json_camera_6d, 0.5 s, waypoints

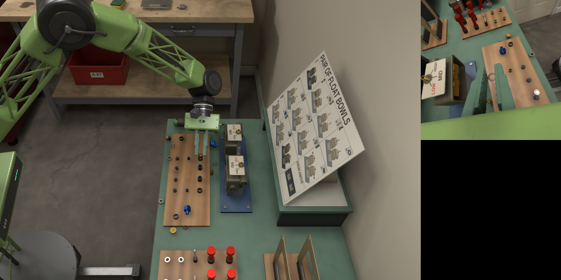R -32 55 1079, -5 99 -11, -100 -5 2, 15. Base. Camera 1866, 1 -67 -75
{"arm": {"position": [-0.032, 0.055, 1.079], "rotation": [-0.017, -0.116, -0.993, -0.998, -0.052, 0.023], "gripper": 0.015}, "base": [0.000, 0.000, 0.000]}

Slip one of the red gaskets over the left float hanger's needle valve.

{"arm": {"position": [0.054, -0.030, 1.105], "rotation": [0.056, -0.110, -0.992, -0.998, 0.022, -0.059], "gripper": 0.013}, "base": [0.000, 0.000, 0.000]}
